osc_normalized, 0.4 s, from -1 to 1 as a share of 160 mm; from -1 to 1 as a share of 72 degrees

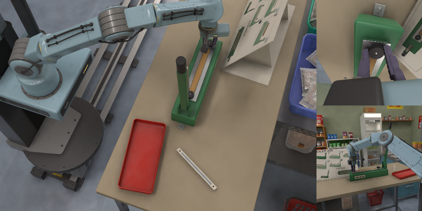R 648 303 89, 0 1 -100, 92 38 0, 26. Base. Camera 823 -599 1329, -18 42 -89, 94 34 -3

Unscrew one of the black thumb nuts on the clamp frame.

[-0.038, 0.018, -0.003, -0.001, 0.001, -0.205, -0.03, 0.000, 0.000, 0.000]
